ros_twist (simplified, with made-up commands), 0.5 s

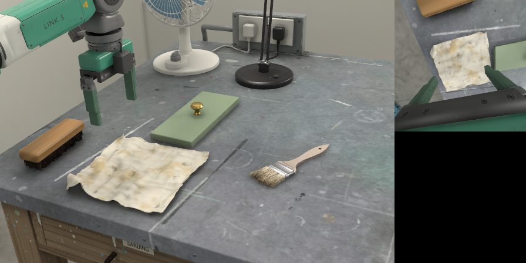R 396 143 153, 0 0 -100, 0 100 0, 110. Base. Camera 959 -566 563, -42 78 -47, 89 45 -5

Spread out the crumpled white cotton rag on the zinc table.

twist: {linear: {x: 0.039, y: -0.103, z: -0.097}, angular: {x: 0.00, y: 0.00, z: 0.04}}
gripper: {position: 0.047}
cmd_vel: {linear: {x: 0.000, y: 0.000}, angular: {z: 0.000}}
